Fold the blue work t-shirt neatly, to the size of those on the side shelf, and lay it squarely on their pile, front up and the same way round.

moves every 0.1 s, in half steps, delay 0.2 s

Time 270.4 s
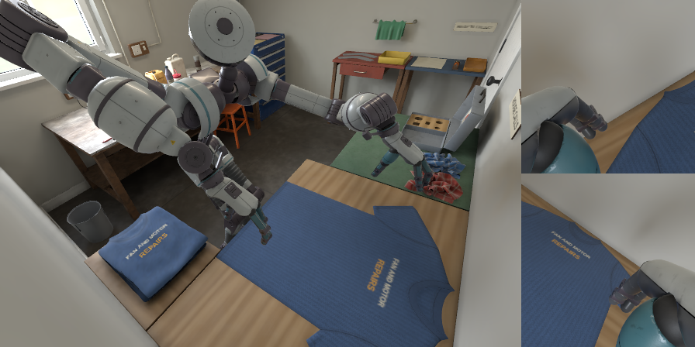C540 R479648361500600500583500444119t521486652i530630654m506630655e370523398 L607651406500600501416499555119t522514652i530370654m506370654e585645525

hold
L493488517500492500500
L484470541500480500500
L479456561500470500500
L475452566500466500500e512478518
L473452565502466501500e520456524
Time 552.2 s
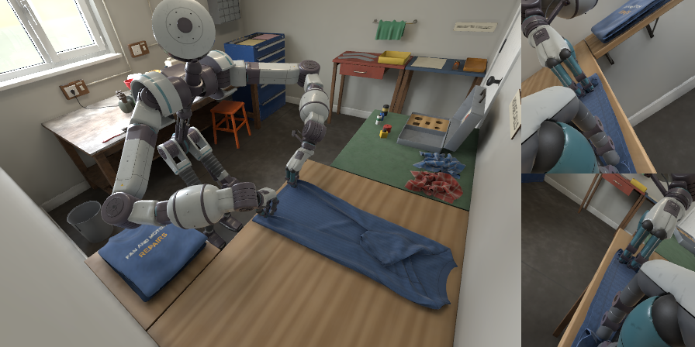C540 R492699418505600506559493580000t522547652i530567654m506568654e366661393 L526699464496600494559507580000t522449651i530431653m506431653e556618594

R499502498m500497499
Lm500502500
hold
Rt501509497 L500502500t501493498i500507498
hold
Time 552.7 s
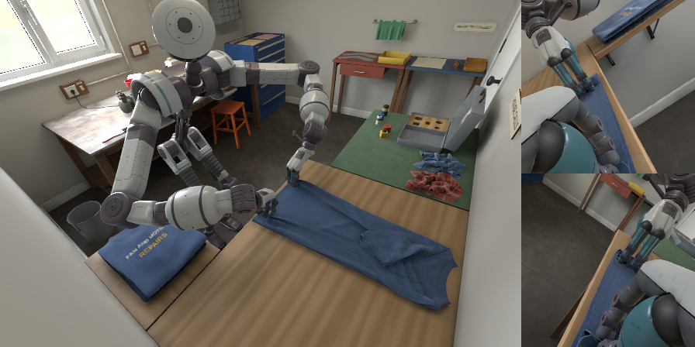C540 R491700417506600507559491580000t522549652i530567654m506565653e365661394 L526699464495600493559508580000t522449651i530431653m506432653e555619595

hold
R502498501497500503500 L500498500502500499500t501492497m500502499
R501494502495500505500 L501494498505500495500i499508497
R505488505492500506500 L499486496508500494500
R506482508490500507500e520482489 L494478492510500493500
R510476515492500506500 L489472487e504466470
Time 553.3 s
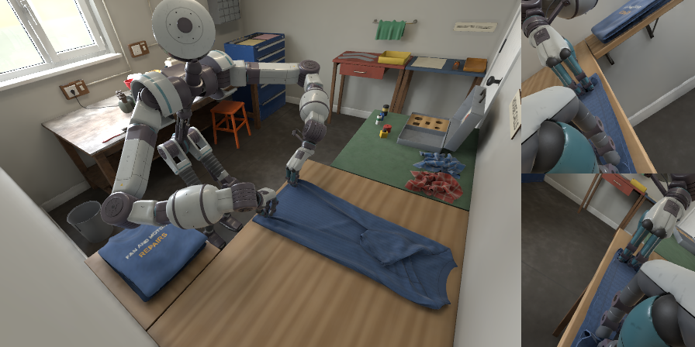C540 R491699417504600505559493580000t522549652i530567654m506564653e366660393 L526698464497600495559506580000t522448651i530431654m506433653e556617594

R513474520495500503500 L485470479
R515476521 L485474481
R514482518 L486482484
R507490510 L493490490
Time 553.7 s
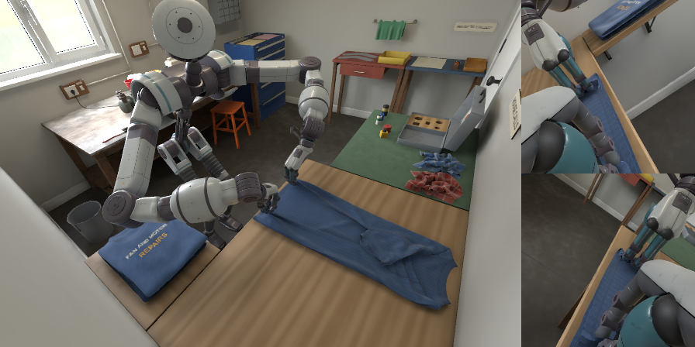C540 R493695420500600500559500580000t522549652i530567654m506564653e371657392 L524693461500600499559500580000t522448651i530431654m506433653e556611589

hold
hold
R500500500
hold
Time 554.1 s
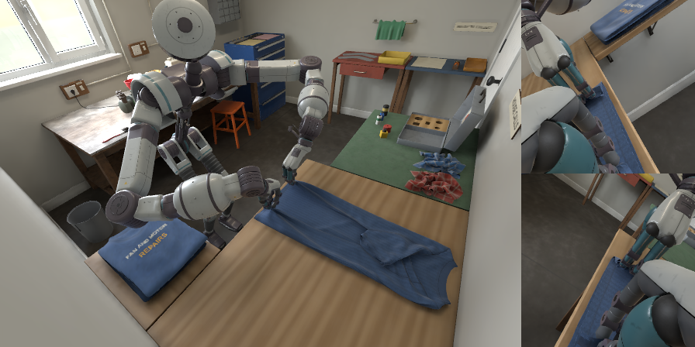C540 R495692422500600500559500580000t522549652i530567654m506564653e373657392 L522691459500600500559500580000t522448651i530431654m506433653e557610587

R503504503
R506510508
R512518516
R515522521
R515520521
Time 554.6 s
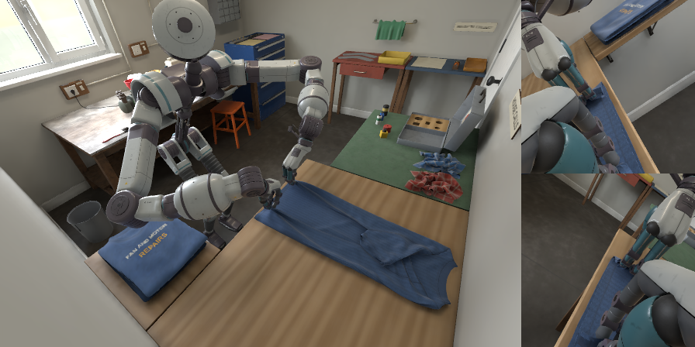C540 R496693423500600500559500580000t522549652i530567654m506564653e373658392 L522691459500600499559500580000t522448651i530431654m506433653e557611587

R510516515
R506508508
hold
hold
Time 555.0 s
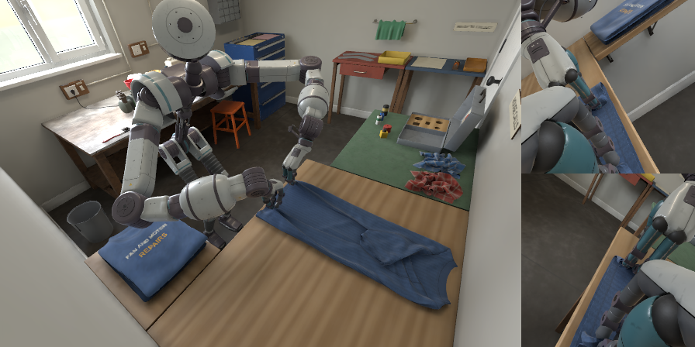C540 R498697427500600500559500580000t522549652i530567654m506564653e376661393 L522691459500600499559500580000t522448651i530431654m506433653e557610587

hold
Rt501508498i499493498
Rt500502500i499498499m500504501
Rt500496501i499504500m500508502
Rt500494501i500506500m500508502
Rt500493501i500506500
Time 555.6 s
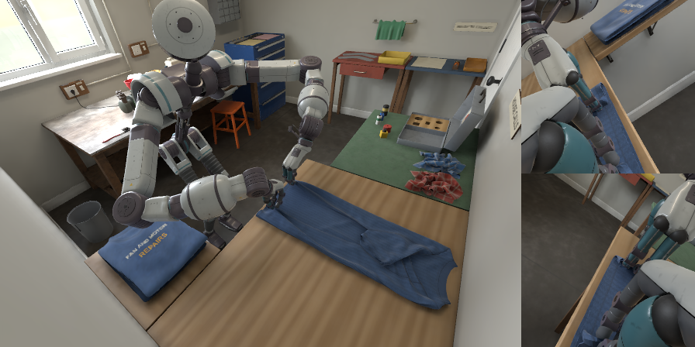C540 R499698427500600500559500580000t521549652i530568654m506566653e376661393 L522691459500600499559500580000t522448651i530431654m506433653e557611587

Rt500496501i500503501m500502500
R499500502t500497501i500503501m500503500
R503498505t500495500i500505500m500505500
R506494508t500498500i500502500m500503500
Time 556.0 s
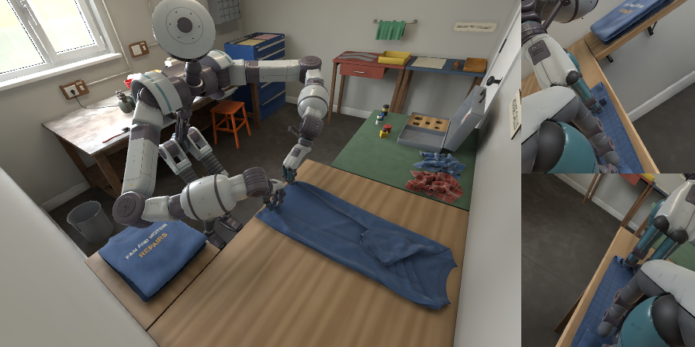C540 R499698427500600500559500580011t521542653i530574655m506573655e376661393 L522691459500600499559500580000t522448651i530431654m506433653e557611587

R507490510t500496500i500504500m500504500
R504478507t500499500i500501500m500501500
R500464500t500497500i500503500m500503500
R495462495500504500500i500501500
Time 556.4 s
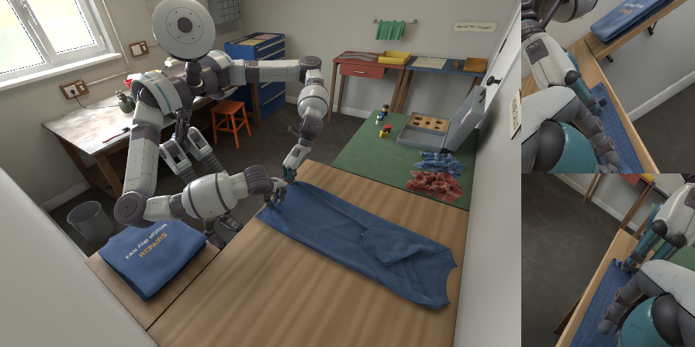C540 R500696429500600500559500580019t521538654i530578655m506578655e378661393 L522691459500600499559500580000t522448651i530431654m506433653e557611587

R491476493502508501500i500502500m500502500
R488484490502514501500t500498500i500502500m500502500 L499498498
R485482486500522500500 L497496495
R481478480500530500500t500498500i500502500m500502500 L493496490
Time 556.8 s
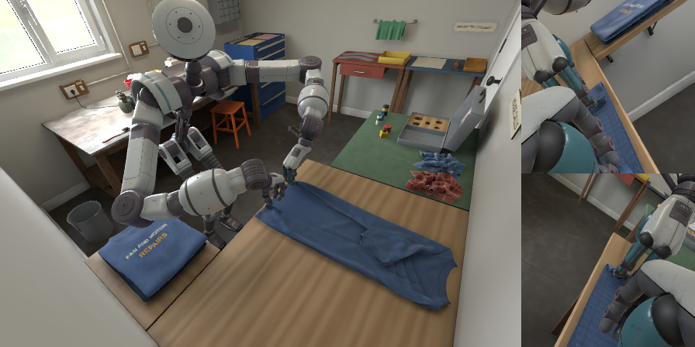C540 R499690428500600500562500578024t521536653i530580655m506580655e377659392 L522691459500600499559500580000t522448651i530431654m506433653e557611587

R477474479500536500500 L488494484
R473474478500540500500t500498500i500502500m500502500 L486494477
R473474478500542500500 L483494472
R476480481501542498500t501498500i500502500m500502500 L483498472
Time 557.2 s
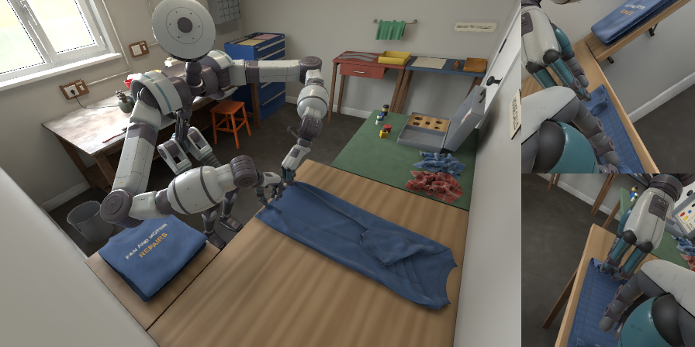C540 R495685424500600500578500562028t521534653i530582655m506582655e369656391 L521690457500600499559500580000t522448651i530431654m506433653e557610585

R478484481501540498500t501498500e452476495 L483500472e501492467
R480488484500540500500t500498500i500502500m500502500 L483506472
R481490486500540500500t500498500m500502500 L484512475
R484498491500542500500t500498500i500502500m500502500 L484520477
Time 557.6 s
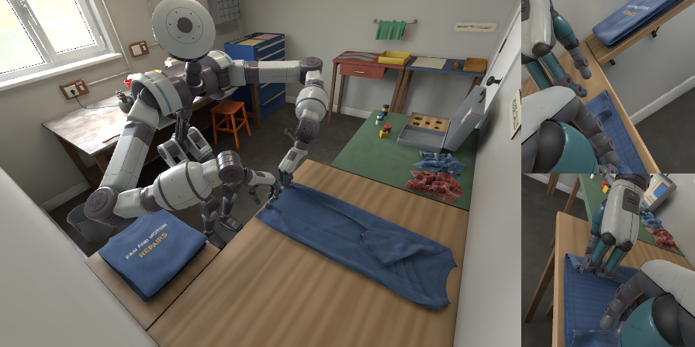C540 R490681420500600500593500536032t521532653i530584655m506584655e358652390 L517689451500600500560500580000t522448651i530431654m506433653e556610579

R486502492500542500500t500498500i500502500m500502500 L486522477500500500500
R488504492500538500500t500498500i500502500m500502500 L487524480
R488502492498532499500 L488522482
R491504495498526499500t500498500i500501500 L491518487
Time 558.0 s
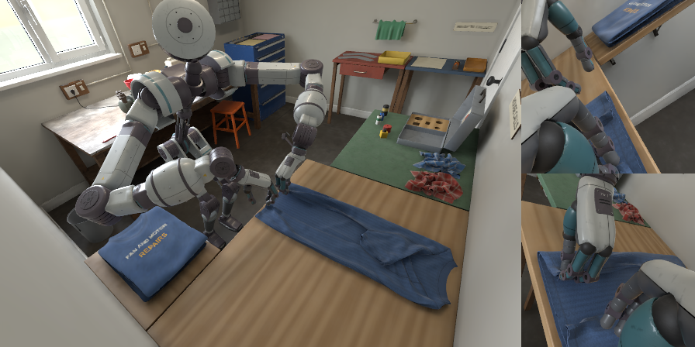C540 R486680418500600501600500507037t521530653i530587655m506587655e352649390 L514693446500600500559500580000t522448651i530431654m506433653e556611573

R494502498500518500500 L494514492
R496502499500512500500 L495508495
hold
L501500498
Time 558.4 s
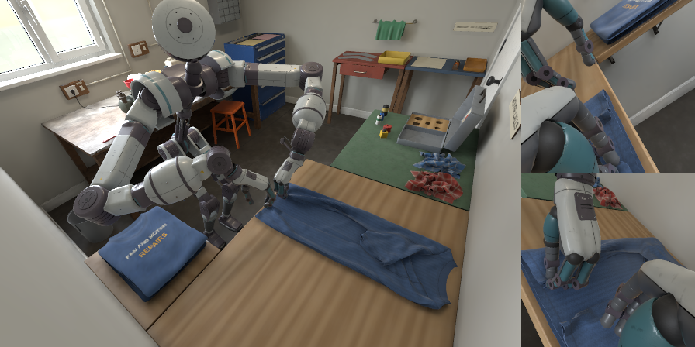C540 R485681417500600501599500490040t521528653i530588655m506588655e350650391 L512697444500600500559500580000t522448651i530431654m506433653e555614569

hold
hold
L496504499e500494494
L494506498t501493498i500507498
L492504498t501497499i500505498m500499500
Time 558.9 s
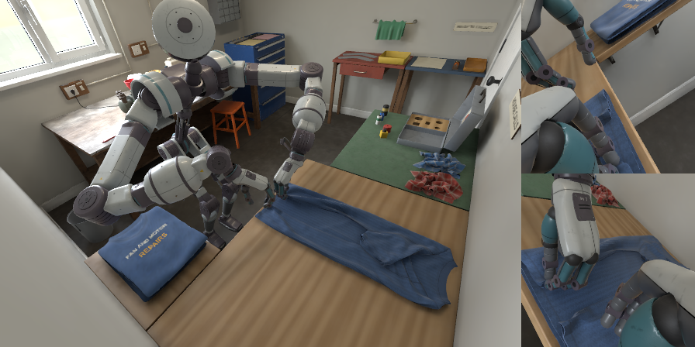C540 R484681417500600500599500488040t521528653i530588655m506588655e349650391 L512697443500600500559500580000t522448651i530431654m506433653e555614569

L493502496t500503501i500500499m500497501
L491500493t500511502i500493501m500491502
L490498491t500508502i500496501m500495501
L489494489t500508501i500494501m500495501
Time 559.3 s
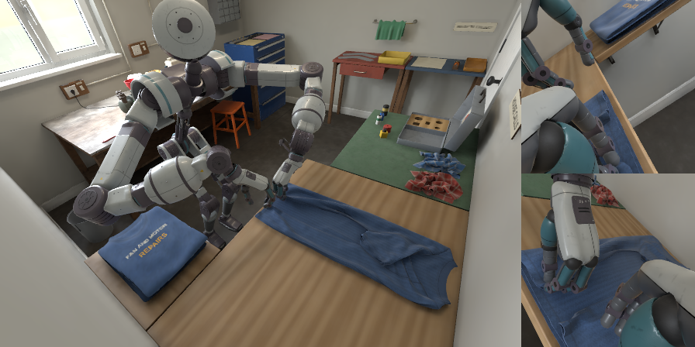C540 R484681417500600500599500488040t521528653i530588655m506588655e349650391 L511698443500600500559500580000t521449651i530432653m506432653e555613568

L487488486t500503500i500498500m500499500
L493472490t500505500i500495500m500496500
L499460498t500501500i500499500m500499500
L503466505500496500500t500504500i500496500m500496500e502472507
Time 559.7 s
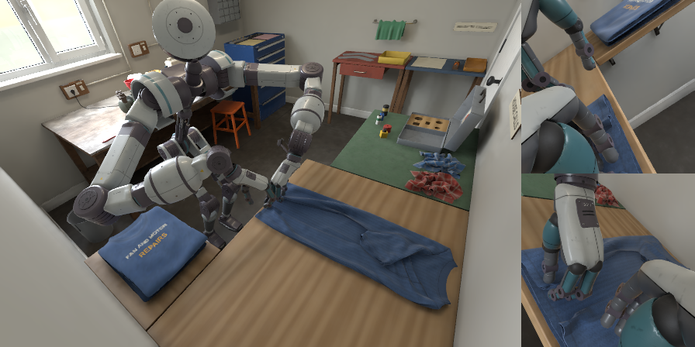C540 R484681417500600500599500488040t521528653i530588655m506588655e349650391 L508697441500600500559500580013t521459653i530425654m506425654e555613565

L504480509500490500500t500501500i500499500m500498500e503474513
L508484515500484500500t500505500i500495500m500495500e504474524
L511482522500478500500t500502500i500498500m500498500
L513478529500472500500t500504500i500496500m500496500
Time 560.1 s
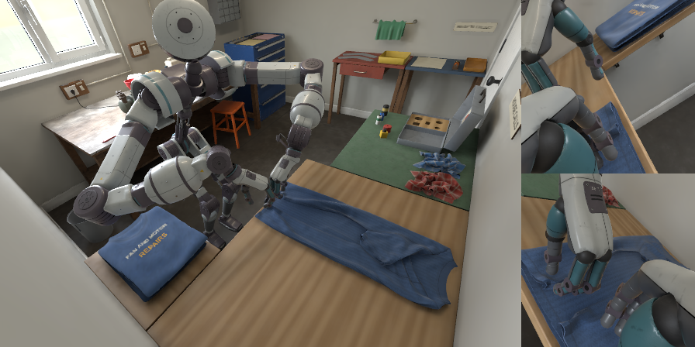C540 R484681417500600500599500488040t521528653i530588655m506588655e349650391 L508690441500600500557500582020t521462653i530422654m506422654e555608566

L514474533499466502500t500501500i500499500m500499500
L516474533499464502500t500503500i500497500m500497500
L514476533500464500500e499464539
L514480531502464499500t500503500i500497500m500497500
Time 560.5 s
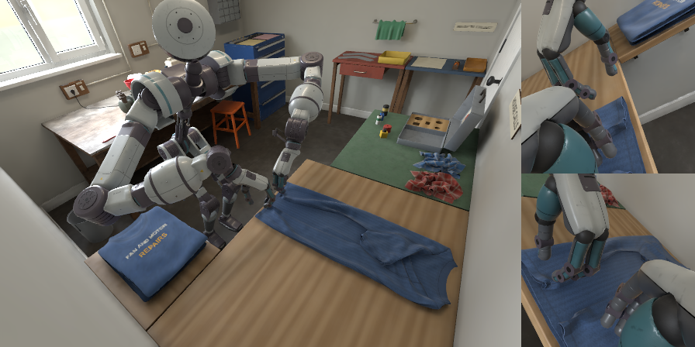C540 R484681417500600500599500488040t521528653i530588655m506588655e349650391 L511686446500600500540500592027t521466653i530418654m506418654e556602574

L512482530502464501500i500499500m500499500
L513488529502464501500t500502500i500498500m500498500
L511492528500464500500
L509494526500464500500t501502500i500498500m500498500e499500525
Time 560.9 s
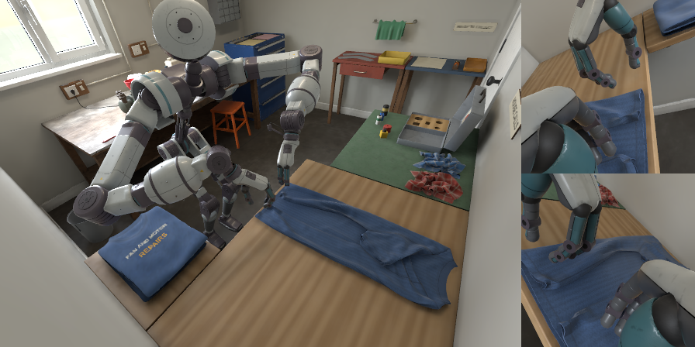C540 R484681417500600500599500488040t521528653i530588655m506588655e349650391 L514682453500600500515500599033t521468653i530415654m505415654e556597583

L508498523500464500500e499504518
L509500521502464499500t500502500i500499500m500499500
L509502521502466499500i500499500m500499500
L507506519501470498500i500499500
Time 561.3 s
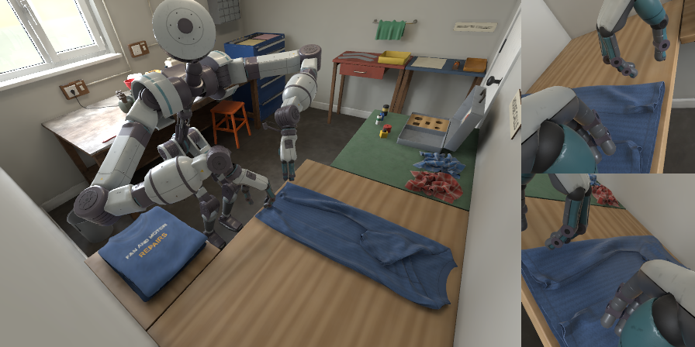C540 R484681417500600500599500488040t521528653i530588655m506588655e349650391 L517680458499600500488500599037t521470653i530413654m505413654e556597588

L506506514500474500500t500501500
L503502511500480500500
L502502507501486498500
L501502504
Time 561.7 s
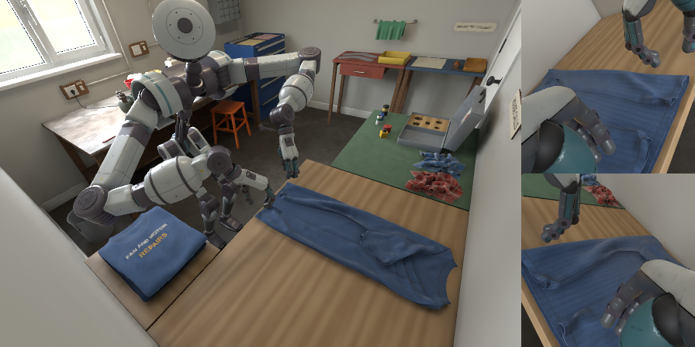C540 R484681417500600500599500488040t521528653i530588655m506588655e349650391 L518681462500600500466500594039t521472653i530412654m505413654e556601591

L499502502502498501500
hold
L500500500500500500500
hold
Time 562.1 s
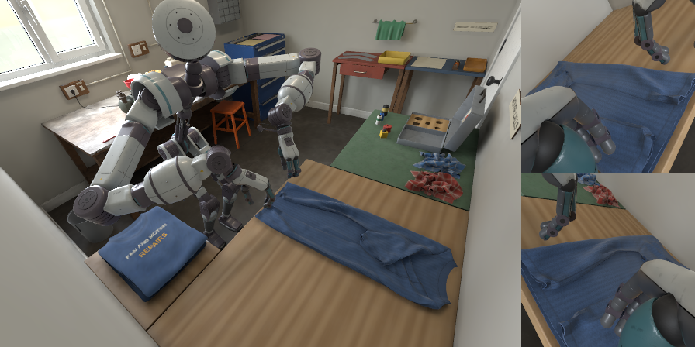C540 R484681417500600500599500488040t521528653i530588655m506588655e349650391 L519681463500600500460500592039t521472653i530412654m505412654e556602591

hold
R499502504499502496500i500501500m500501500 L496502499498496499500t500501500i500499500m500498500
R500504508498506493500 L490504497495494496500t500502500i500498500
R496506513497512489500t500498500i500502500m500502500 L485506496491488493500i500498500m500497500e501514488
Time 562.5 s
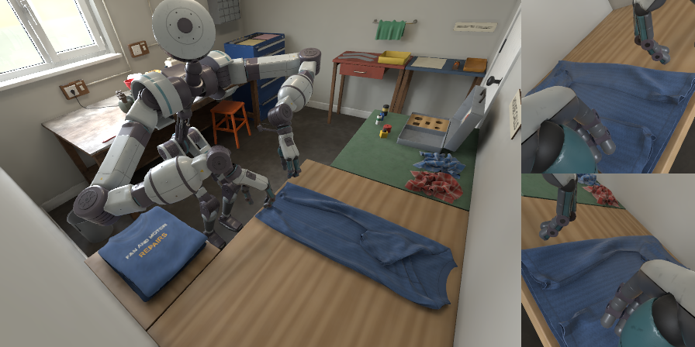C540 R484681417500600500599500488040t521528653i530588655m506588655e349650391 L519681463500600500460500592039t521472653i530412654m505412654e556602591

R497508518496516484500t500499500i500501500m500501500 L483508495488484492500t500502500e499522481
R496516522495522480500t500497500i500502500m500502500 L479516494484480489500t500504500i500497500m500497500
R495526524496524478500t500499500i500501500m500501500 L477526494480478488500t500502500i500498500m500499500
R496538522496520478500t500496500i500503500m500503500 L479536492482478489500t500504500i500495500m500496500
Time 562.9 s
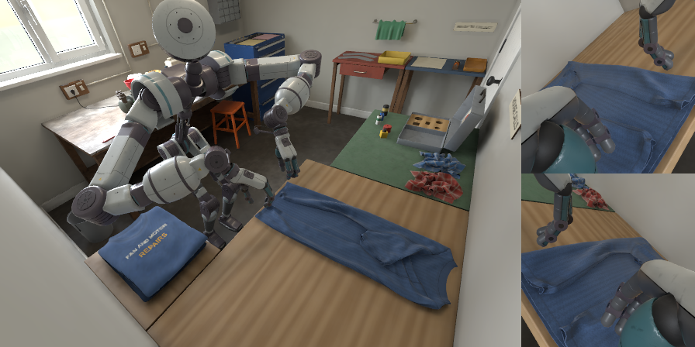C540 R484682419507600498598492481043t521527653i530590655m506590655e346652392 L516682462504600494453507588043t521474653i530410654m505409654e557605589

R498550516497516482500e474534526 L483546493486482490500e496558470
R499556510496510491500e481528522 L489552495491490493500e499546475
R501554504 L494552498497496497500
R499546502 L499546502
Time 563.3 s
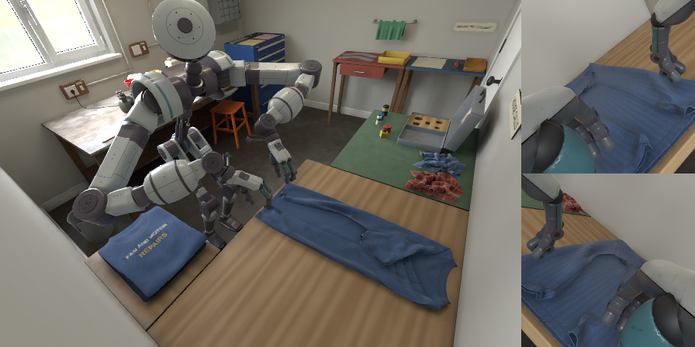C540 R484689423521598493592478467048t521523653i530592655m506592655e340659397 L513689460512598483442521579052t521478653i530405655m505406655e556616584

R500536500500500500500 L502534501
R500524500 L500524500
R500518500 L500518500
R500510500 L500510500
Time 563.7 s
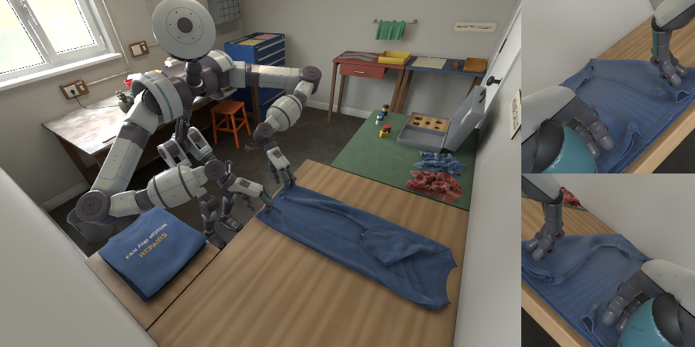C540 R484699423522597491591476466050t521523653i530593655m506593655e338663400 L512698460514597482441523577053t521478653i530405655m505405655e555623582

R500506500 L500506500
L500504500
hold
Lm501500500
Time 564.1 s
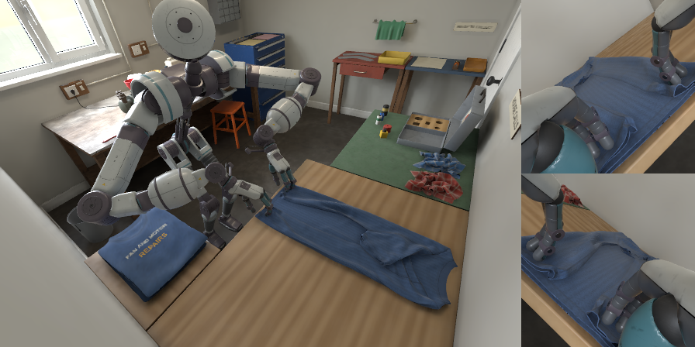C540 R484701424522597491591476466050t521523653i530593655m506593655e338664401 L512700460514597482441523577053t521478653i530405655m505405654e555625582

hold
Rt501502500i500499500 Lt501498500i500502500m500502500
R498502501501500498500i500498500m500498500 L498502501i500501500m500501500
Rt500503500i500497500 L493502502498500499500t501494500i500503500m500502500e501500498
R497502503499500496500t500502500m500499500 L493502504497500497500t500498500m500503500
R496502505499500496500t500506499i500495499m500497499 L493502502495500496500t500497500i500505500m500505500
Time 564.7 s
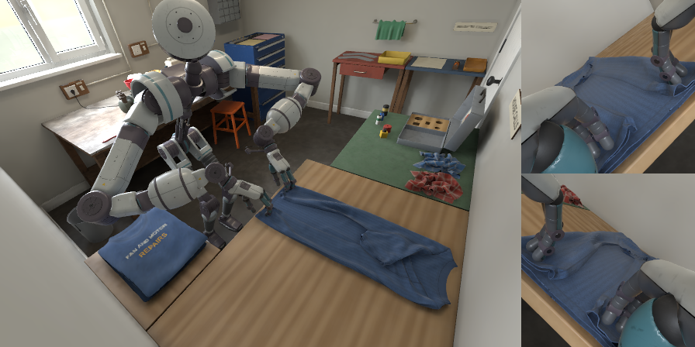C540 R484701424523597491591476466048t521524653i530592655m506593655e338664401 L512701460514597482441523577051t521477653i530406655m506405654e555625582

R495502505497500495500t500502500i500496500m500496500 L493500502495500496500t500497500i500505500m500505500
R495500505497500495500i500498500m500499500 L493500502495500496500i500505500m500505500
R495500505497500495500t500504499i500496499m500498499 L493500504495500496500t500497500i500505500m500505500
R495502505498500493500t500502500i500497500m500497500 L493502504495500496500t499497500i500505500m500505500
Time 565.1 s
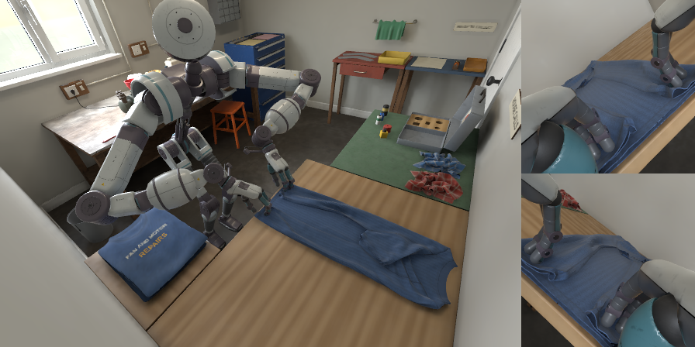C540 R484702424526596491590473466041t521528653i530588655m506591654e336664402 L511701461516596479441527576044t522473653i530410655m506408655e555627582

R495502505498500493500t500504500i500495500m500495500 L493502504495500495500t499497500i500505500m500506500
R495502505498500493500 L493502504493500494500t500497500i500506500m500506500
R494502507498500491500t500503500i500495500m500495500 L493502502491500493500t500496500m500506499
R494502507496500491500t500503500i500495500m500495500 L493504502491500493500t500496500i500505500m500506499e498514501
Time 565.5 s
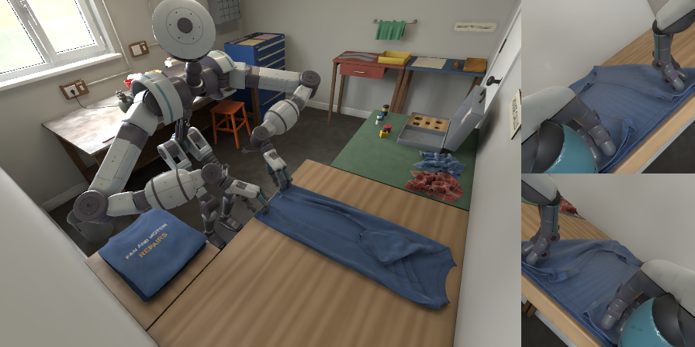C540 R483702425530595489589468467036t522530653i530585655m506588655e333664403 L510701461519595475442531575036t521470653i530415655m506413655e554629583

R494504507495500488500t500503500i500495500m500495500 L493504504491500493500t500496500i500505499m500506499
R495504505496500486500t500503501i500495500m500494500 L492504506490500491500t500496500i500505500m500505500
R494504507496500484500t500503500i500496500m500494500 L490504506488500490500t500496500i500505500m500505500
R492504506494500484500t500504500i500495500m500494500e472508519 L490504506486500490500t500496500i500505500m500506500
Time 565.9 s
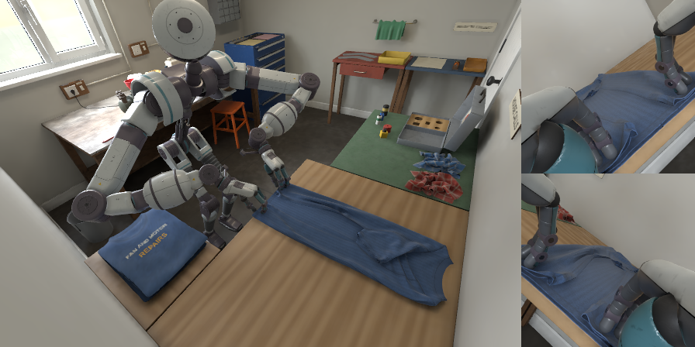C540 R482702426536592486586461468027t522534653i530580655m506583655e329665405 L508701462524592469444539573025t521466653i530420655m506419655e554632584

R492504506493500481500t500505500m500494500 L490504506484500489500t500496500e493526504
R492504506492500483500t500505500m500495499 L493504504485500487500t500496500m500504499e493526504
R495504505497500489500t500502500i500498499m500498499 L495504503490500491500t500499500i500503499
Rt500505498i500493498m501496498 Lt500494498i500507498m500504498
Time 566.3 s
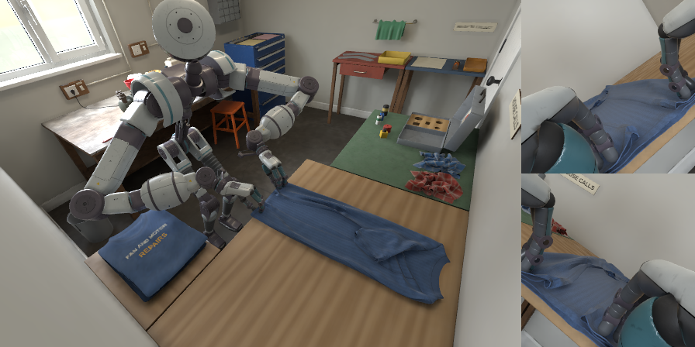C540 R481702427547587482581450470017t522538653i530575655m505577655e323667410 L507701463530587461447550569016t522461653i530425655m506424655e552637585

Rt500510497i500491497m501494498 Lt501489497i500510497m500506498
Rt501511496i500490497 Lt501488496i500509497
Rt501509497m500495498
Li499507498m501504499
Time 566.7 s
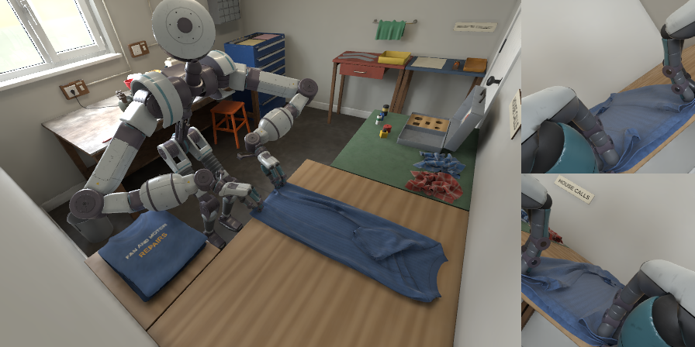C540 R480702428551584481578446470007t522544652i530570654m506573654e321669412 L506701463533584457449555567006t522455652i530430654m505427654e552640585

Rm500497499 Lt500496499i499505499m501503499
Li500506498
R502502499t500507498m500497499 L502502499t500494499i500507498m500504499
Ri499492498 Lt500493498
R504502499 L503502497i500507498
Rt500508498m500497499 Lt500492497i500508497m500504498
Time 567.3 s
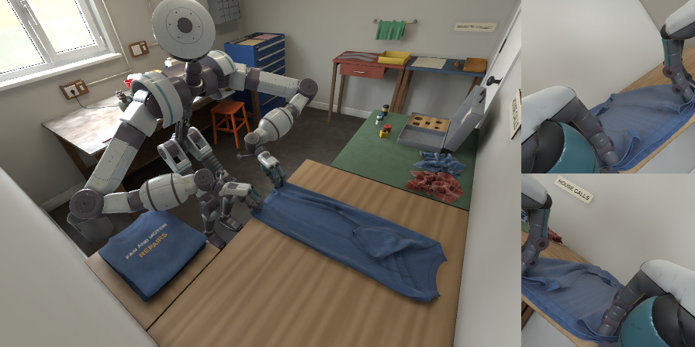C540 R480702428551584481578445470003t523547651i530569654m506572654e321669412 L506701463533584457449555567001t522452651i530432654m506429654e552640585

R502502499i500492497m500496499 L502502499
hold
Rt500509497 Lt500492498m500504499
hold
hold
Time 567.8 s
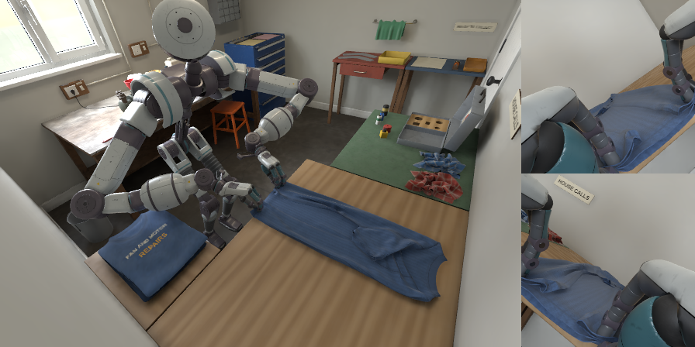C540 R481701428551584481578445470002t522547652i530569654m506570654e321669412 L506701462533584457449555567000t522452652i530432654m506430654e552639585

Lt500491497
R501502498 Lm500504498
R501496498501500502500 L502496499501500502500
R502486499502500507500 L502486499505500505500
R503470497503500511500 L502472499510500509500e510464494
R502456499504500516500 L503458497514500510500e513450491
R502442501507500521500 L501444498517500513500m501503499e513438489
